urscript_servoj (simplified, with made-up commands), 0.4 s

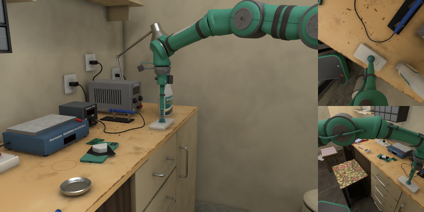R joints 71 69 1 38 -25 85 -96, 307 -718 16, 0 0 -100, 0 -100 0, 0. Torso joints 501. Camera 756 256 326, -40 -89 -22, -91 41 0
servoj([1.2402, 1.2065, 0.0204, 0.6613, -0.4299, 1.4912, -1.6731])
rq_move(255)
set_torso([0.501])

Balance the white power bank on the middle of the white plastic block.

servoj([1.2156, 1.1425, 0.0210, 0.7010, -0.4411, 1.5195, -1.6592])
